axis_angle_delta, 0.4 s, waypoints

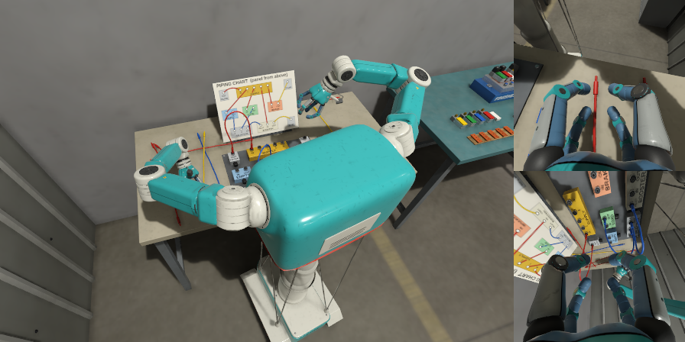R 377 -165 338, 22 48 -85, -38 85 37, 39, tips 0 -26 123, 27 0 123, 0 26 123, -27 0 123. L 369 329 75, -69 -2 -72, -54 68 50, 39, tips 0 26 123, 26 0 123, 0 -26 123, -26 0 123. Base. Camera -328 397 1075, 55 -28 -79, -44 -90 1

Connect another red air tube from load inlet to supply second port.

right position: 0.0 0.0 0.0; rotation: 0.13 -0.29 -0.95 0.1; gripper: 4.0; thumb: 0.0 -0.1 0.0; index: 0.0 0.0 0.0; middle: 0.0 0.0 0.0; ring: 0.0 0.0 0.0
left position: -3.0 -0.7 -4.2; rotation: 0.07 0.11 -0.99 0.6; gripper: 0.2; thumb: 0.0 -1.9 -0.8; index: -2.6 0.0 -1.2; middle: 0.0 2.6 -1.2; ring: 2.6 0.0 -1.3
base: 0.0 0.0 0.0
